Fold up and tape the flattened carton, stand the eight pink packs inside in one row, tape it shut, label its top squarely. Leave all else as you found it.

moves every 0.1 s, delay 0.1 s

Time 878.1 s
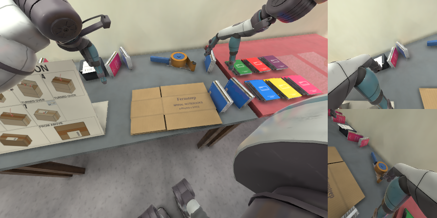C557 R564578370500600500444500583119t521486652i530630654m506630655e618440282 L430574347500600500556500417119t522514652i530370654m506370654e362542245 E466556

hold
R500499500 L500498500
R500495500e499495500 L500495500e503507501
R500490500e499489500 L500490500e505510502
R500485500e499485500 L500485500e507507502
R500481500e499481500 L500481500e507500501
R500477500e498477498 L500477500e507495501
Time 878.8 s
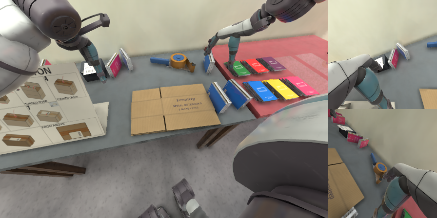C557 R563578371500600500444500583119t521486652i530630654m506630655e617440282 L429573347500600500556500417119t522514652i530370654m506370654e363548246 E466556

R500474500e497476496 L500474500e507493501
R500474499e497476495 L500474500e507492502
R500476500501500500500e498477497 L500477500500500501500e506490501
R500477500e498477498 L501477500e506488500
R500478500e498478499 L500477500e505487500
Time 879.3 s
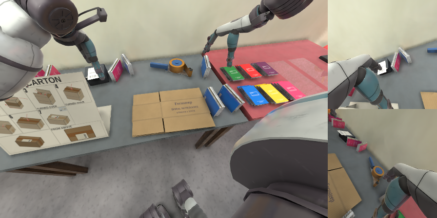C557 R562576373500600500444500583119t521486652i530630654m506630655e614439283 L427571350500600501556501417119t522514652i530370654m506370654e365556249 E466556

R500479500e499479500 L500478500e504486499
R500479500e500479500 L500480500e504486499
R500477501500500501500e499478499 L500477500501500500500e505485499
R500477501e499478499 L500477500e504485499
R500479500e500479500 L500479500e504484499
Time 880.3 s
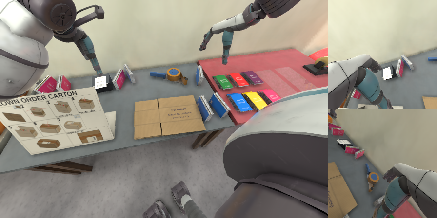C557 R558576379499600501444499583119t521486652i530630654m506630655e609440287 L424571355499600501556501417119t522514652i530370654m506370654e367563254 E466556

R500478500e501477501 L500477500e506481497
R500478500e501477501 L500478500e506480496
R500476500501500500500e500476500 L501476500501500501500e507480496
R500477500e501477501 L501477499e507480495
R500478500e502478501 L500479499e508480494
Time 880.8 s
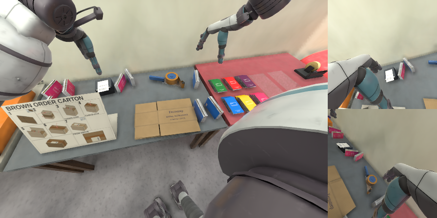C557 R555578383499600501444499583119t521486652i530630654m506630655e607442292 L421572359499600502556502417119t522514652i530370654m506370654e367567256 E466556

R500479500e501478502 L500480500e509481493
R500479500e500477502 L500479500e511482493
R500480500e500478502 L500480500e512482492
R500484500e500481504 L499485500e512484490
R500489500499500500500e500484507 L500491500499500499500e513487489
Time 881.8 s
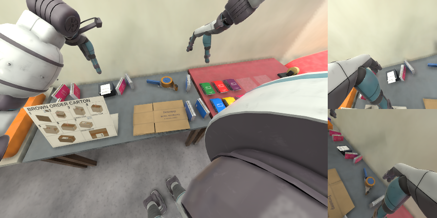C557 R546587397501600499444501583119t521486652i530630654m506630655e596447310 L412583373500600500556500417119t522514652i530370654m506370654e368578264 E466556

hold
L498497497
L481499490500502500500
L462501481500504500500
L450503475500504499500
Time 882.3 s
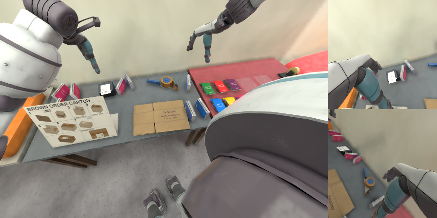C557 R546586397500600500444500583119t521486652i530630654m506630655e597447309 L409582372499600500555500416119t522514652i530370654m506370654e366577261 E466556

L449502474501504499500
L451501474500504500500e476499457
L453502475500504500500e478497458
L453501476500504500500e481497458
R500500501 L452502476500504500500e484498459
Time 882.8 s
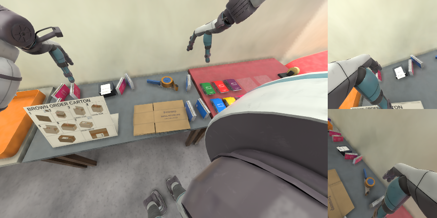C557 R546586397500600500444500583119t521486652i530630654m506630655e598447309 L384584359500600500548500412119t522514652i530370654m506370654e355578240 E466556

L451502476500504500500e486497459
L451504475500504500500e487497460
L451502475500504500500
L452502475500504500500
L453502476500504500500
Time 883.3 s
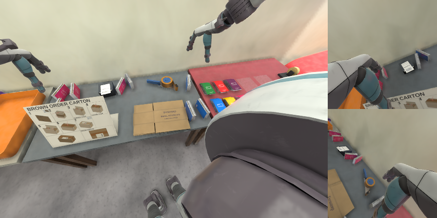C557 R546586397500600500444500583119t521486652i530630654m506630655e597447309 L358586346500600500541500409119t522514652i530370654m506370654e347577218 E466556

L452502476500504500500
L452503476500505500500
L451502475501504500500
L451502475501504500500
L452503475500504500500e496491476
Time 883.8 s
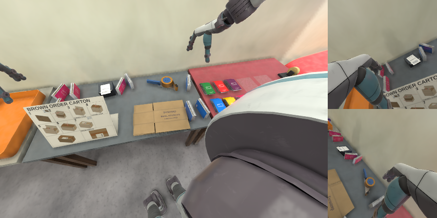C557 R546586397500600500444500583119t521486652i530630654m506630655e597447309 L333587333500600500533500406119t522514652i530370654m506370654e344575202 E466556

L453503476500504500500
L452502476500504500500
L452503476500504500500
L455503477500504500500
L471502485
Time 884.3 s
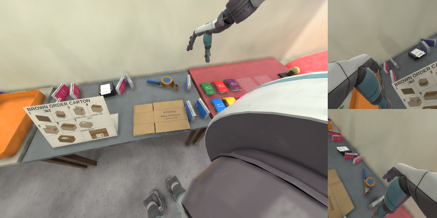C557 R546586397500600500444500583119t521486652i530630654m506630655e597447309 L307589321501600500526500403119t522514652i530370654m506370654e342571192 E466556

hold
hold
hold
L501499501500500501500
E502500
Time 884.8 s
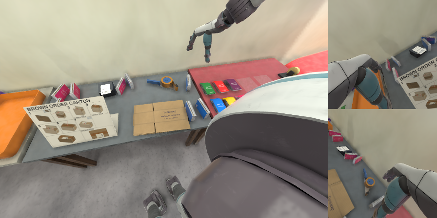C557 R546586397500600500444500583119t521486652i530630654m506630655e597447309 L300589317501600500524500403119t522514652i530370654m506370654e342571191 E466556

E518496
E545490
E569484
E576483
E559487
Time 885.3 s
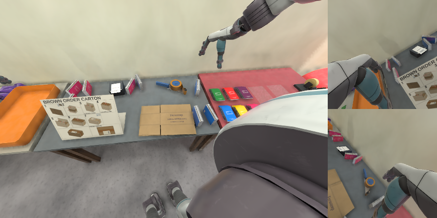C555 R568586388500600500456500590119t521486652i530630654m506630655e607448294 L314590343500600500510500401119t522514652i530370654m506370654e339571212 E474554

hold
hold
hold
hold
hold
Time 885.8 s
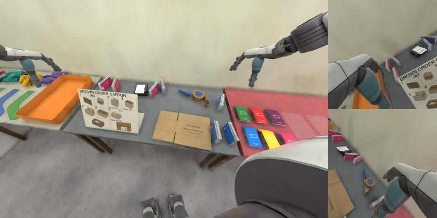C552 R599587370500600500475500597119t521486652i530630654m506630655e618448270 L341591377500600500490500401119t522514652i530370654m506370654e338572244 E486552

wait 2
B499499500
B498496499
B497492498
B495487497
B493483496
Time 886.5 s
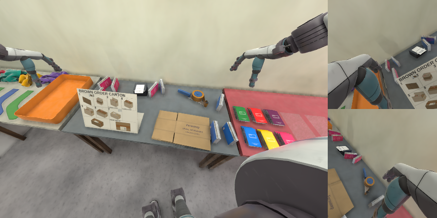C552 R600587370500600500475500597119t521486652i530630654m506630655e618448270 L342591378500600500490500401119t522514652i530370654m506370654e339572244 E486552

B491480495
B490477495
B488474494
B487471493
B486468493
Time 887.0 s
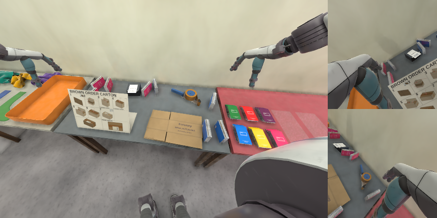C552 R600587370500600500475500597119t521486652i530630654m506630655e617448270 L342591378500600500490500401119t522514652i530370654m506370654e337572244 E486552

B485466492
B484464492
B483462491
B483461491
B483460491
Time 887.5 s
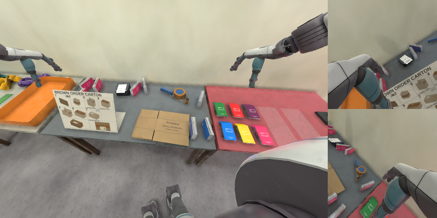C552 R599587370500600500475500597119t521486652i530630654m506630655e616448270 L342591378500600500490500401119t522514652i530370654m506370654e336572244 E486552

B483460491
B482460491
L500500500 B482461490
B483462491
B484463491
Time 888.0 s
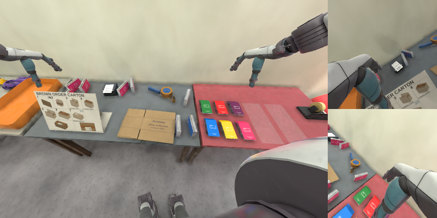C552 R599587370500600500475500597119t521486652i530630654m506630655e616448270 L341591378500600500490500401119t522514652i530370654m506370654e336572244 E486552

B485464492
B485466492
B486469493
B487472494
B489475494
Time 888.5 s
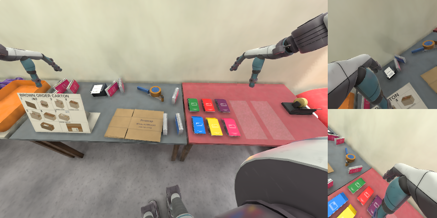C552 R599587370500600500475500597119t521486652i530630654m506630655e616449270 L341591378500600500490500401119t522514652i530370654m506370654e336572244 E486552

B491478495
B492481495
B493485497
B495489497
B497493498
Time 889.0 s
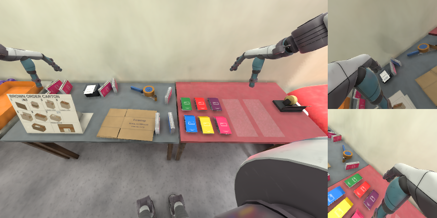C552 R599587370500600500475500597119t521486652i530630654m506630655e617449270 L341591378500600500490500401119t522514652i530370654m506370654e337572244 E486552

hold
hold
hold
hold
hold
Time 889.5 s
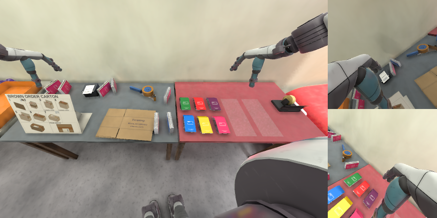C552 R600587370500600500475500597119t521486652i530630654m506630655e619449270 L342591378500600500490500401119t522514652i530370654m506370654e339572244 E486552

hold
hold
hold
hold
R487507500506500502500 L509507499t500499500i500501500m500501500
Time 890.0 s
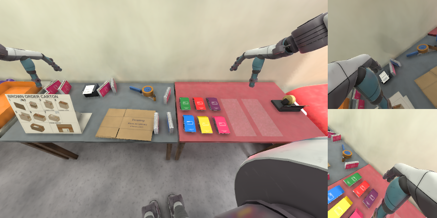C552 R599587370500600500475500597119t521486652i530630654m506630655e618448270 L341591378500600500490500401119t522514652i530370654m506370654e338572245 E486552

R474515500513499503500 L519513498t500496501i500504501m500505500
R469519499516499504500e573563479 L526516496500501500500t500492501i500508501m500508500
R470518499516498505500e568572483 L527513496t500490501i500510501m500511500
R467518500516498505500e561579489 L525515497t500489500i500510500m500511500
R463520501516498504500e553585495 L524520498t500495500i500504500m500505500
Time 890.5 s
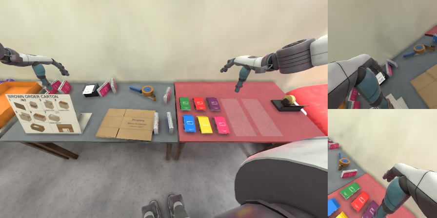C552 R585594371494597522474477594119t521486652i530630654m506630654e643471263 L351597377500600501489501401104t522504653i530381655m506380654e338575243 E486552

R460521502516499504500e543590502 L525521499500501500500t499495500i500504500m500505500
R458523502516499505500e532592510 L528522498i500501500m500501500
R455524502515498505500 L532521497t500491501i500505500m500503500
R454526502514498504500 L534523496500501499500t500499500i500501500
R453527502511498503500 L534525496t500497500i500501500
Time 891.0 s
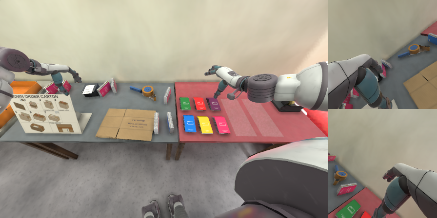C552 R564605372485587548474450583119t521486652i530630654m506630654e664516265 L367608375500600501488501401089t521495654i530387655m506386654e340580240 E486552

R453526503509498503500 L532525496500501500500t500503500
R452524504506498502500 L531524496500501500500t500502500
R452524504503498501500 L533525496
R452524505500498500500 L534526496
R452525505497498499500 L534527496500501500500
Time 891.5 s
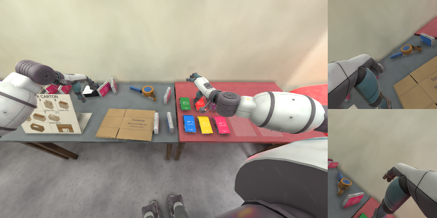C552 R539617375481580557474440576119t521486652i530630654m506630654e661565274 L384621372500600501487501401090t521497654i530387655m506386654e342587240 E486552

R451524506494498498500 L533526497
R450523506491498497500 L534526497
R450522507488498496500 L534528496500501499500e509514503
R450522507485498495500 L534528496
R451521507483498494500 L533528496500501500500
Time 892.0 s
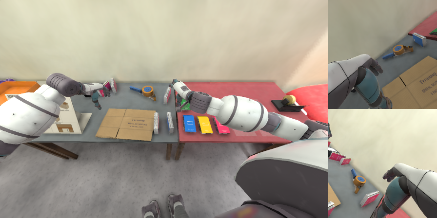C552 R513630378484589543469454583119t521486652i530630654m506630654e641598288 L402635371500600501485501401090t521497654i530387655m506386654e347596242 E486552

R451523507481498493500 L534530496500501500500
R450522508480498492500 L534531496
R450521508478498491500e437511547 L534532496500501500500
R452520508478498491500e437505544 L532537496
R457518508480498492500 L529540496501501500500
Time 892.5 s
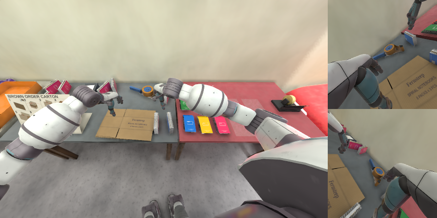C552 R486644381498600504461496592119t521486652i530630654m506630654e605610316 L421653368500600500484500401090t521497654i530387655m506386654e356608244 E486552

R472512505488499495500 L518527497
R490504501496500498500 L507510499
R501499499 L501499500
hold
hold
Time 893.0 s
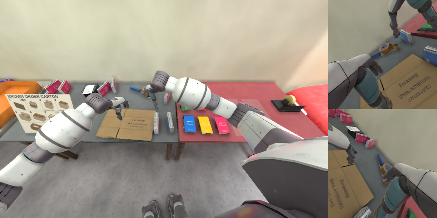C552 R479647381503600493460508591119t521486652i530630654m506630654e594611322 L426660368500600501483501401090t521497654i530387655m506387654e359612244 E486552

hold
R499500501
R499500501 L499500501
L499500500
hold
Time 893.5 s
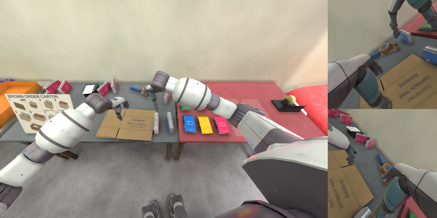C552 R479647381503600493460508592119t521486652i530630654m506630654e595611321 L426660368500600501483501401090t521497654i530387655m506387654e359613244 E486552

hold
hold
R499500499 L501521501
L502541501499501500500
R499500498499500500500 L503551501
R498498499 L501544502e510512498
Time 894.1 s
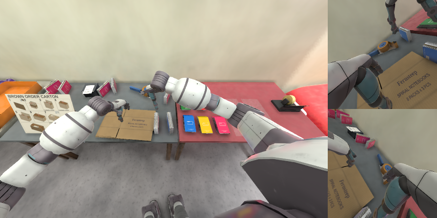C552 R479647381503600493460508592119t521486652i530630654m506630654e594611321 L426669368500600500483500402090t521497654i530387655m506387654e361615243 E486552

L501534500
L501524500
L501518500
L499516499
L491514499500499500500
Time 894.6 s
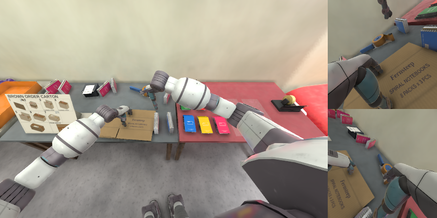C552 R478647381503600492460508591119t521486652i530630654m506630654e594611322 L427684369500600501482501402090t521498653i530387655m506388654e365620243 E486552

L482514500500498500500
L475514501500498500500
L472514501500498500500
R498499502 L471514501500498501500t493498500m498499502
L471514501500498501500t492497500
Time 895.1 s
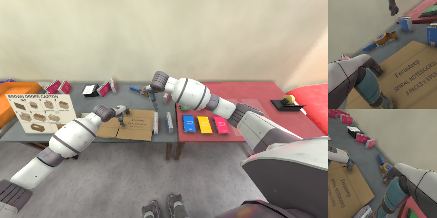C552 R478647381503600492460508591119t521486652i530630654m506630654e593611322 L420684371501600501485501401093t527500653i530386655m507387653e362619243 E486552

L472514501500498501500t494496500i500501500m498501501
L471511502499497501500t496492500i500503500m497502500
L479497501t497490500i500504500m497504500
R497499503 L488481497500498500500t498487501i500506501m497506501
R492497502 L499468486503498500500t500480500i500514500m499510500e485487483
